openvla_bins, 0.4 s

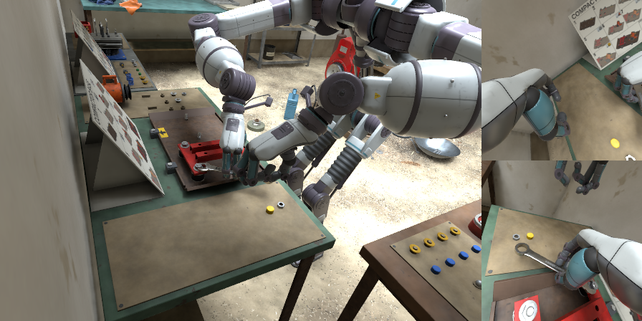R -25 29 919, -8 82 57, -16 55 -82, 14, tips 22 40 153, 34 75 154, 9 75 154. L 48 53 696, -12 81 57, 92 -12 37, 16, tips 24 -33 133, 26 -84 135, 9 -54 93. Base. Camera 608, 12 -81 -57

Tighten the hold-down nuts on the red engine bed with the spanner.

122 128 127 128 128 128 0 128 128 128 128 128 128 128 128 128 128 128 128 128 128 128 34 128 128 128 128 128 128 128 128 128 128 128 128
